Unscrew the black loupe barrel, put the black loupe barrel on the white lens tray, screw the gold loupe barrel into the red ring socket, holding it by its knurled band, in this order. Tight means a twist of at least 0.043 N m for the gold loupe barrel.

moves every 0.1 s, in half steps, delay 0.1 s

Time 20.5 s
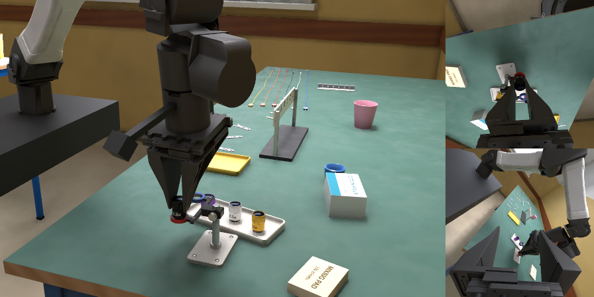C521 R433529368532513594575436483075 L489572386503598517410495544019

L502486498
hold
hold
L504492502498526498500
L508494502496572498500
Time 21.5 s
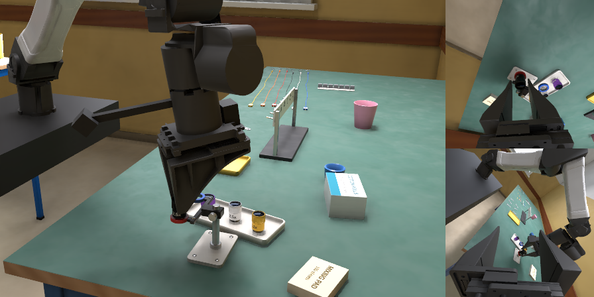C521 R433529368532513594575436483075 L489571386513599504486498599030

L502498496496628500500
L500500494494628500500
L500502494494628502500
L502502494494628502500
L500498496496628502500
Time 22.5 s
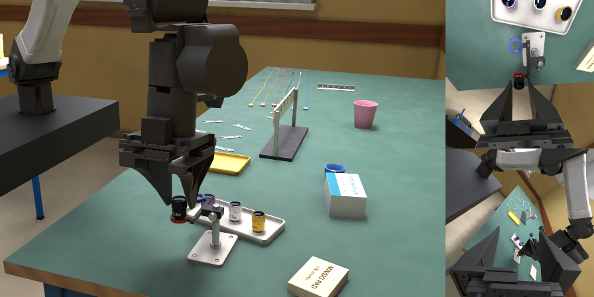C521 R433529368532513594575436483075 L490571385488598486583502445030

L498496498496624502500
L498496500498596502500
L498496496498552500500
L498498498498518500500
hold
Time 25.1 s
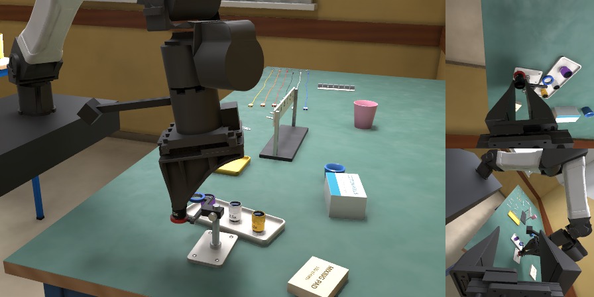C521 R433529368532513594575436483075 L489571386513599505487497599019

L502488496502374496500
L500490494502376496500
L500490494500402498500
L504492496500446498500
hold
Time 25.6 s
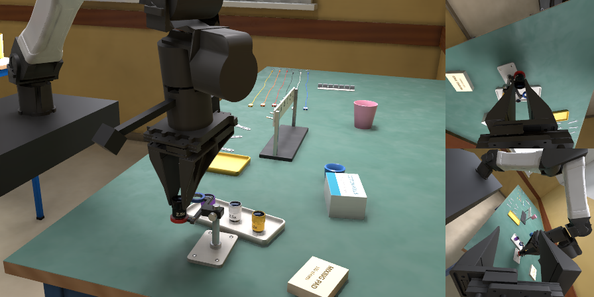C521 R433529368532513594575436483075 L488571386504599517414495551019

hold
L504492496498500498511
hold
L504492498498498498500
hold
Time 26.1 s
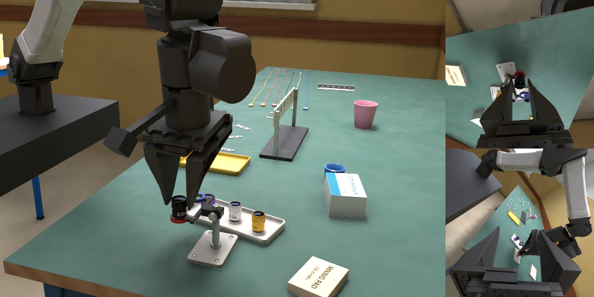C521 R433529368532513594575436483075 L489571386503598517410495544030

L500494496498508498500
L504496500496550498500
L508498504496594498500
L502498500496622500500
L500496496494630500500
L504496498494628500500
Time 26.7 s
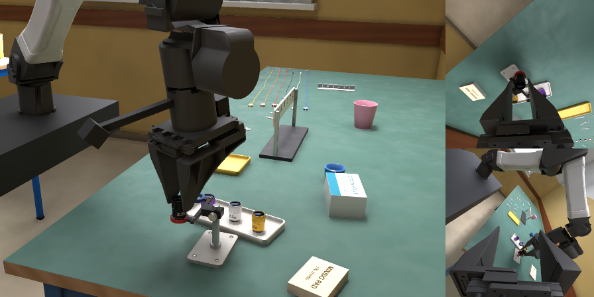C521 R433529368532513594575436483075 L489571386511599510455496589030

L504500498496626500500
L502500498496628500500
L502502494494630500500
L502504494494628500500
L500504496496628502500
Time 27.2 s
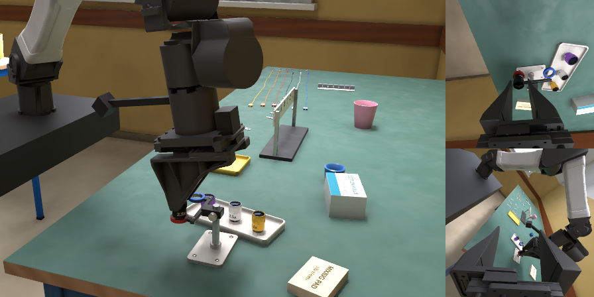C521 R433529368532513594575436483075 L489571386512599493549500587030

L498500498496628502500
L498498498496626502500
L496496498496628502500
L496494496496626502500
L496494494494628502500
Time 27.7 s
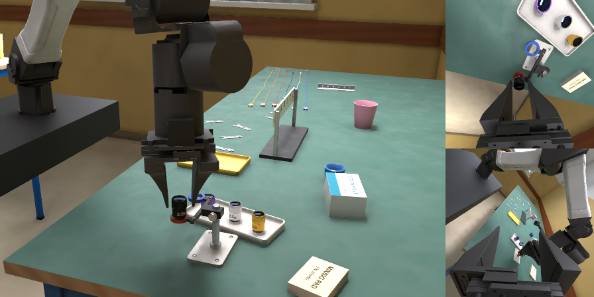C521 R433529368532513594575436483075 L489571385495599485599503485030

L500492494492626502500
L502494496494624500500
L498494496496614500500
L502494498496574500500
hold
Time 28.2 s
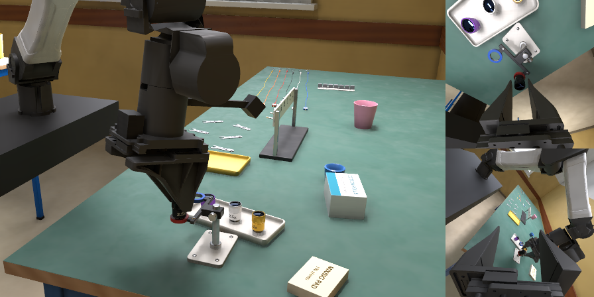C521 R433529368532513594575436483075 L490571385482598493546502411030

hold
hold
L500494500500500500487
hold
hold
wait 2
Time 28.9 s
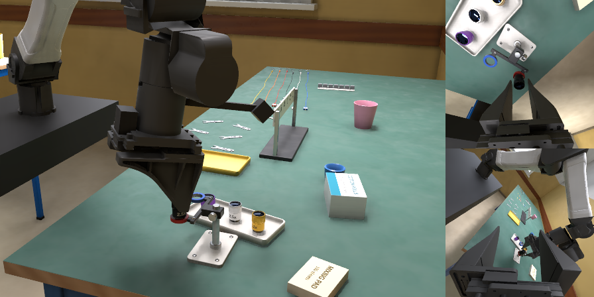C521 R433529368532513594575436483075 L489571385481598495533502406019

L502496498500500498496
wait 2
L502498498500474500500
L502504496502428500500
L506506498502388498500
L510504500504374496500
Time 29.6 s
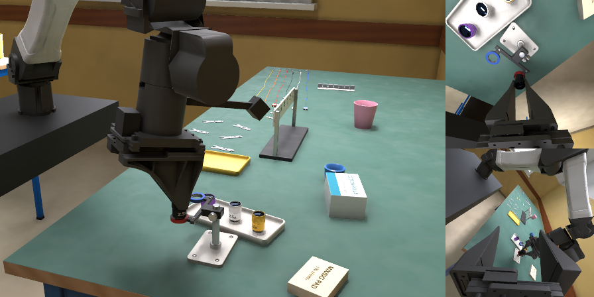C521 R433529368532513594575436483075 L489571385483598490560502420019

L508504500504372496500
L506504500502374498500
L506504500502374498500
L506506500502372498500
L504504500504370498500
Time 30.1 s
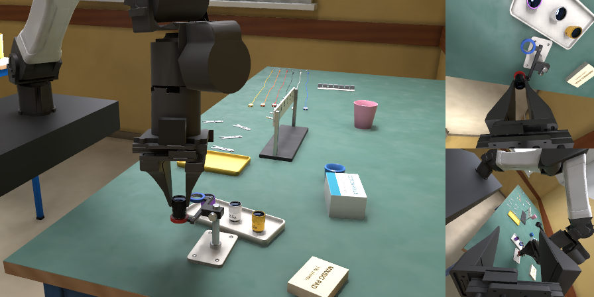C521 R433529368532513594575436483075 L490571386500599485599502517019

L502504502504374498500
L502502504504374498500
L502500504504372496500
L502500502504372496500
L502498502504372496500
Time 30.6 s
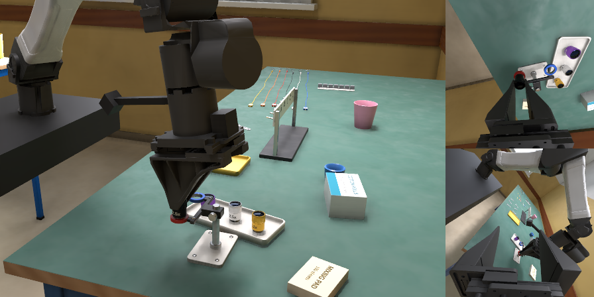C521 R433529368532513594575436483075 L490571386513599497531498595019

L502498500504370496500
L502498500504370496500
L500498498504374498500
L496500496504378498500
L496500496504404498500
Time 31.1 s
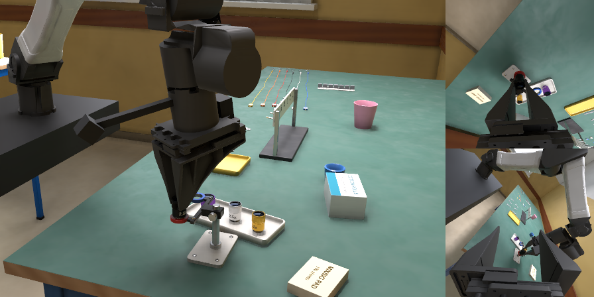C521 R433529368532513594575436483075 L489571386507599514430495571019

L502500500502446498500
hold
hold
L500500500500498500511
L500500500
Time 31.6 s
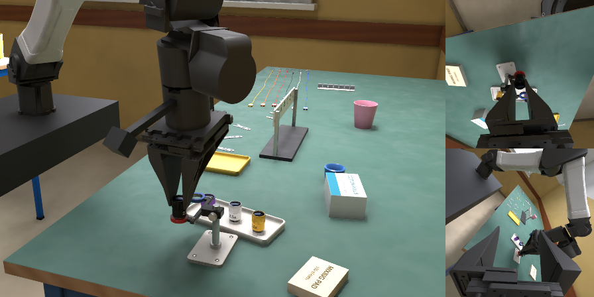C521 R433529368532513594575436483075 L489571386503598517411495544019

hold
hold
L500500500500508500500
L504498500498548498500
L506496500494594498500
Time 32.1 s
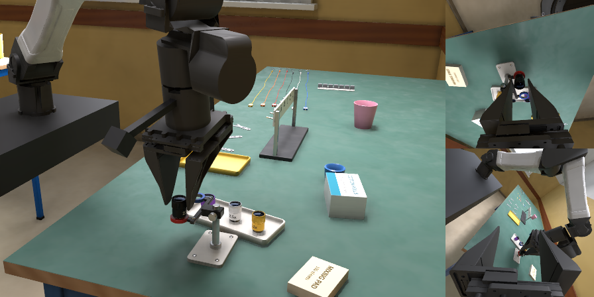C521 R433529368532513594575436483075 L489571386503598517413495548030

L504496498494620498500
L500496498494628500500
L504496498494630500500
L504496498494628500500
L504496496494628500500
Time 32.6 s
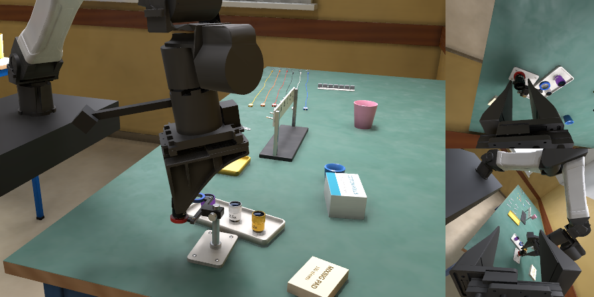C521 R433529368532513594575436483075 L489572386513599502497498600030

L502498496494628500500
L502498494494626500500
L502500494494628500500
L500498496496628500500
L498496498496628502500
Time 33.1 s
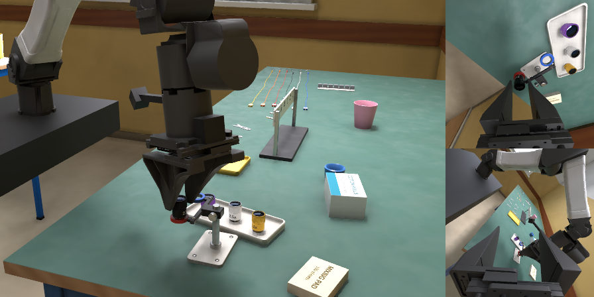C521 R433529368532513594575436483075 L489571386504599486592502539030

L496496498496628502500
L498492496494628502500
L498492492492628502500
L498492494494626502500
L500490494494624500500
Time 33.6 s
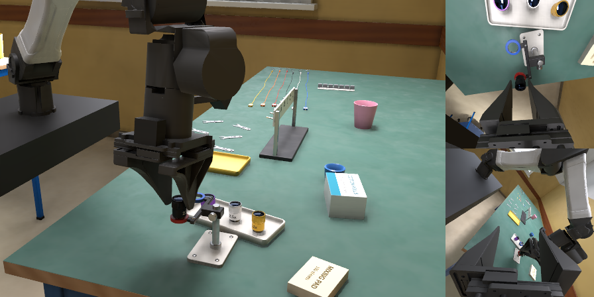C521 R433529368532513594575436483075 L489572385486598488577503436030

L502492496494614500500
L502494496496574500500
L498494494498532500500
L500494496498508500500
hold
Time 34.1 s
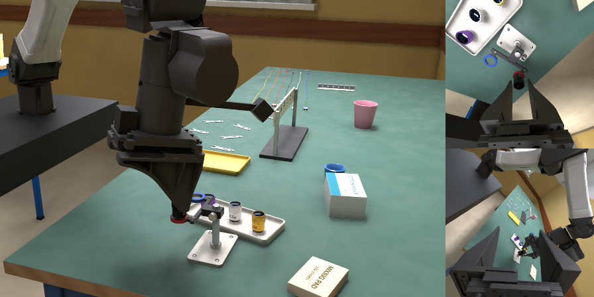C521 R433529368532513594575436483075 L489571385481598495533501406030

hold
L498498500500500500486
hold
hold
hold
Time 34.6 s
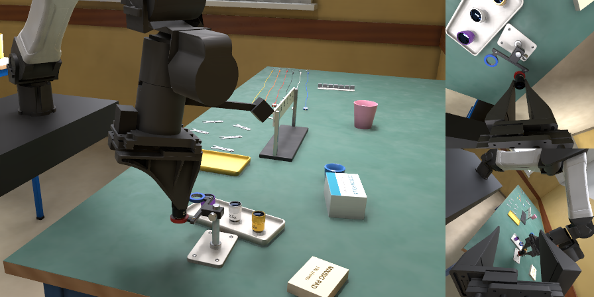C521 R433529368532513594575436483075 L489571385481598495533502406019

L500498498500492500500
L498506498502452500496
L502512500504406500500
L504510504504380498500
L506508504504372498500
L506508502504372498500
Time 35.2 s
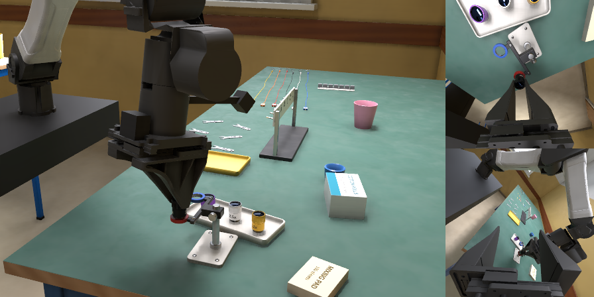C521 R433529368532513594575436483075 L490571385488598487583502444019

L504506502504374498500
L504504500504372498500
L504502500504372498500
L502498502504372498500
L502494504502372498500
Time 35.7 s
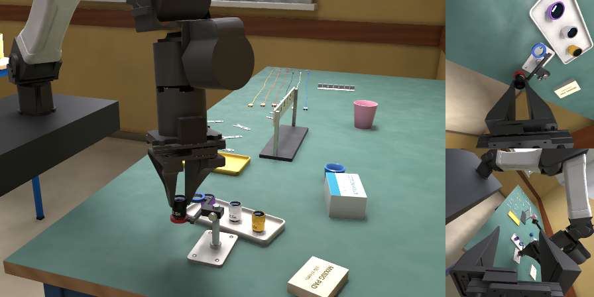C521 R433529368532513594575436483075 L490571386506599487588501548019

L502488502502372496500
L502484502502372496500
L504482500502372496500
L504478500502370496500
L504476500502372496500
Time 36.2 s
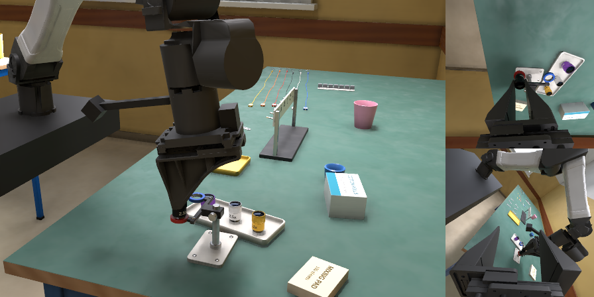C521 R433529368532513594575436483075 L489571386513599503498497600019

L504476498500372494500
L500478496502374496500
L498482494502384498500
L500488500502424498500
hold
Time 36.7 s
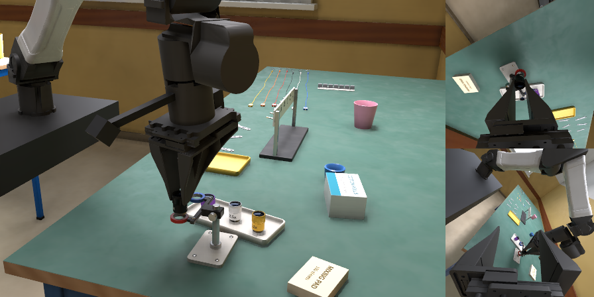C521 R433529368532513594575436483075 L489569385505599516418495557019

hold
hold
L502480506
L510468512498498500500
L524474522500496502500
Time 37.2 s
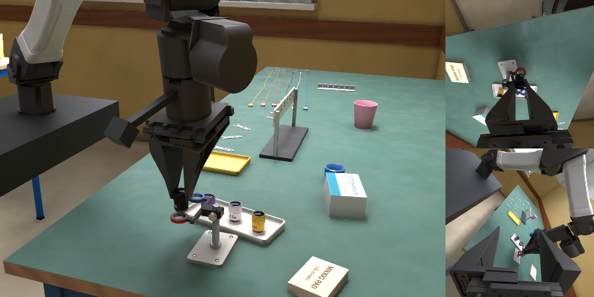C521 R433529368532513594575436483075 L489567387503598517410495544019

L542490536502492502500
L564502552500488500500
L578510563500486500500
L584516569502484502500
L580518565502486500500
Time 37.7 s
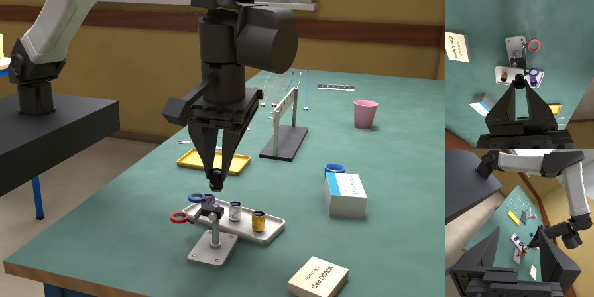C521 R433529368532513594575436483075 L503566398502598518407495536019

L566522552500488500500
L552524538498490498500
L534530526500494500500
L516534520
L506532510500498502500
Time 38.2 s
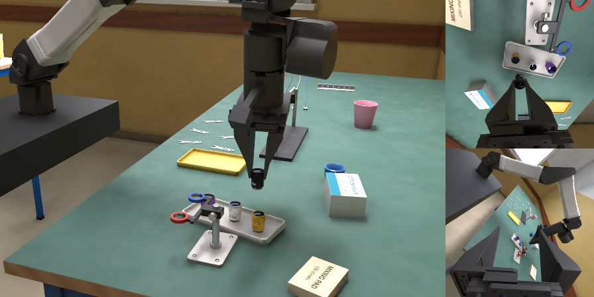C521 R433529368532513594575436483075 L516572408500598518404495527019

L502526502
hold
hold
L498510502
hold
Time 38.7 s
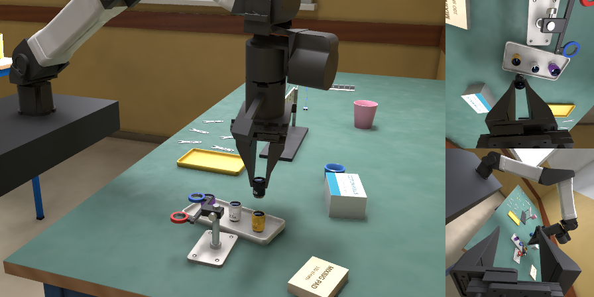C521 R433529368532513594575436483075 L516575408500598517404496527019

hold
L498520498502500502500
L496534494
L500542498502500500500
L500542498
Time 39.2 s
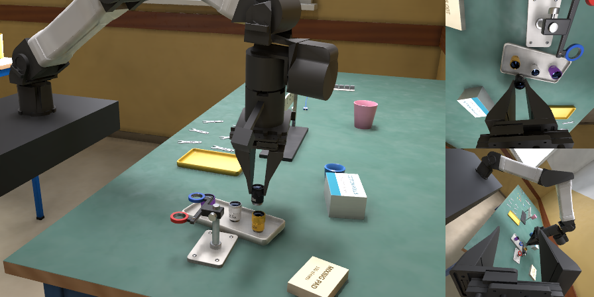C521 R433529368532513594575436483075 L516579408499598518404494527019

L500536498
L500532498
L498526498
L496522498
hold
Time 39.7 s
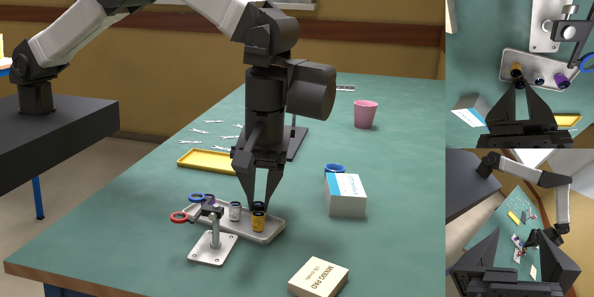C521 R433529368532513594575436483075 L516585408500598518404495527019

hold
hold
L498508500502500500510
L498508500502500500507
L500510500
L500510500
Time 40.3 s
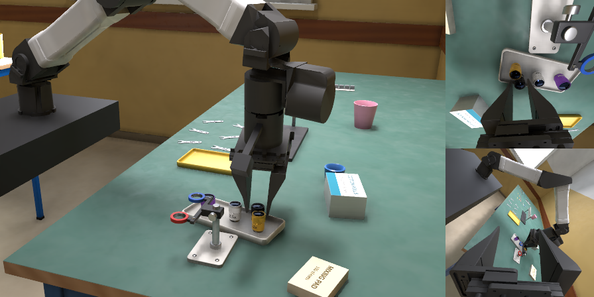C521 R433529368532513594575436483075 L516585408500598519404495527026

L500494496500504500500
L502472494500510498500
L506458492500534496500
L508456490498570496500
L508464490498598496500
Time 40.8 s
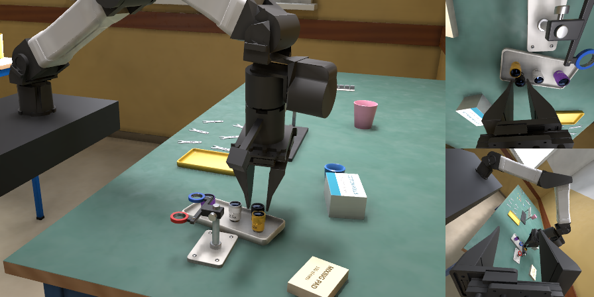C521 R433529368532513594575436483075 L516582407502598519407495536026

L504474490498612496500
L502482488498614496500
L504486488498616496500
L504492490498616496500
L504496488496618496500
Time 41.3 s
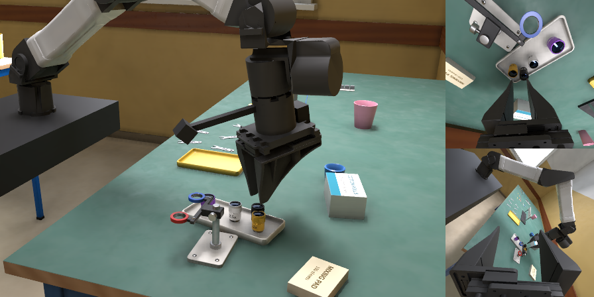C521 R433529368532513594575436483075 L516578405517598506481497598026

L502496486496616496500
L504496484494614496500
L502498484494616498500
L498506486494614502500
L498510488494606502500
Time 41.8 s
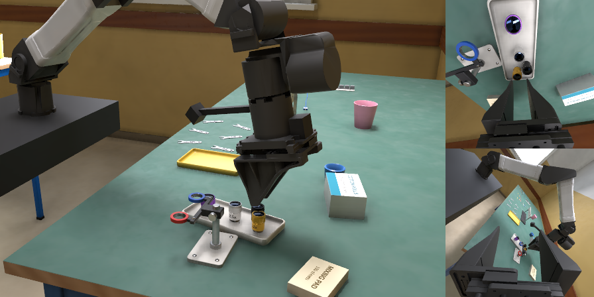C521 R433529368532513594575436483075 L517579402514598485572500569026

L498512490494588502500
L498512492496562502500
L498510496498530502500
L496506498500510502500
hold
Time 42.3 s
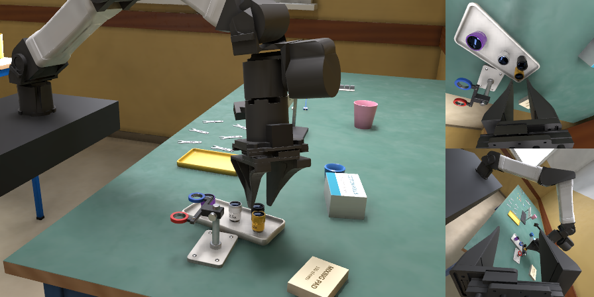C521 R433529368532513594575436483075 L517580401503597477598502522026

L496506500
L500508502500500500504
L504510502496500498500
L500520504496500500500
L496530506500500502500
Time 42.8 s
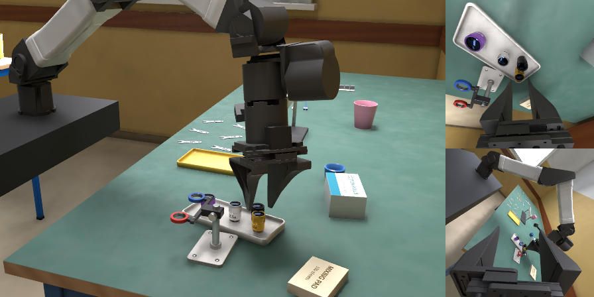C521 R433529368532513594575436483075 L517582401504597476598502522030

L498528504
L502522502
L502516502
L502512506500498502500
hold
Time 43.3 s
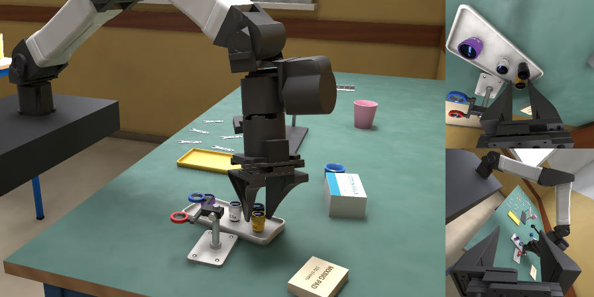C521 R433529368532513594575436483075 L517586401504597476597502522030

L498510502
hold
L500508504500500502487
hold
hold
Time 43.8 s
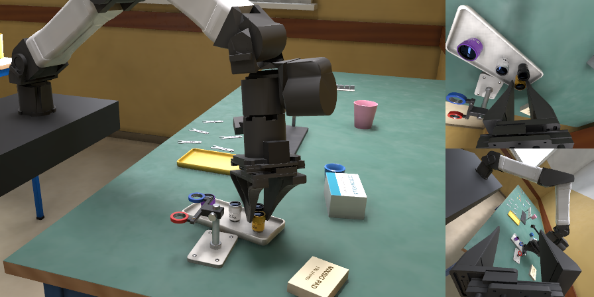C521 R433529368532513594575436483075 L517586402503597476597502522019

L498508502500500502496
hold
L498510502
L500496502500498500500
L502472502500496498500
L504446502498490498500
L506424504498484498500
L502416496500478496500
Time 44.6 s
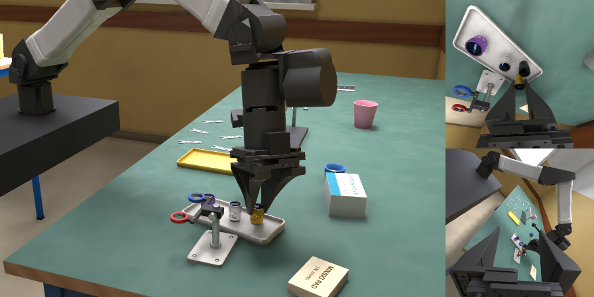C521 R433529368532513594575436483075 L517579402504597476596503528019

L494420490500472496500
L486432490500456496500
L474448484500438498500
L462462480502416498500
L454476476504398498500
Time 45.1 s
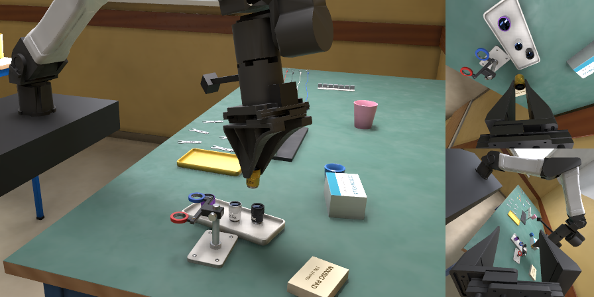C521 R433529368532513594575436483075 L513566399514597480580501560019

L450484476504386498500
L446490476504382498500
L446496478506382500500
L446502474506382500500
L450504472506382498500
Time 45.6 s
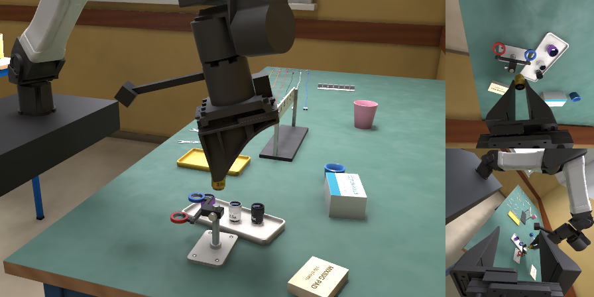C521 R433529368532513594575436483075 L499565393521598506486497599019

L454504472506384496500
L458508474506396498500
L462512478504414500500
L470516486504438500500
L480518494504462500500
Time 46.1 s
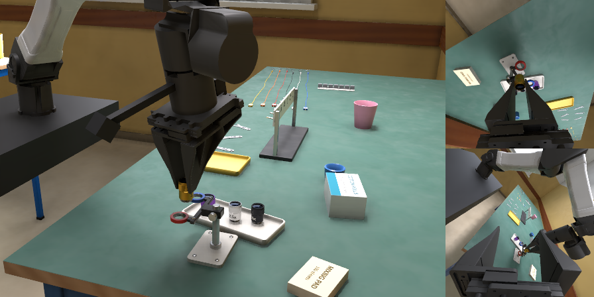C521 R433529368532513594575436483075 L489567387510597523419494558019

L488518496504478500500
L494516496502490500500
L498514496
L498510498500500502500
hold
